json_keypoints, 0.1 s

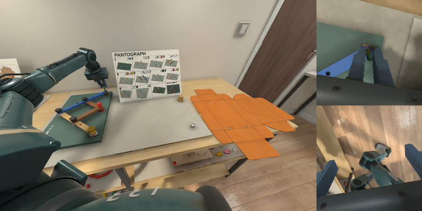R 248 -431 112, 0 0 -100, -84 -55 0, 110. L 531 607 96, 28 20 -94, 58 -82 0, 14. Base. Camera 108 34 423, 72 31 -63, 40 -92 0
{"right": {"points": [247.4, -431.0, 231.9, 301.9, -395.1, 112.0, 193.2, -466.3, 111.7]}, "left": {"points": [497.4, 583.3, 209.1, 540.9, 593.0, 96.4, 521.3, 620.9, 96.4]}, "base": [0.0, 0.0, 0.000]}

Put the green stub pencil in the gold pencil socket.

{"right": {"points": [247.3, -431.0, 232.1, 301.8, -395.1, 112.3, 193.1, -466.3, 112.0]}, "left": {"points": [497.3, 583.4, 209.1, 541.6, 592.1, 96.5, 520.6, 621.9, 96.4]}, "base": [-0.1, 0.2, 0.000]}
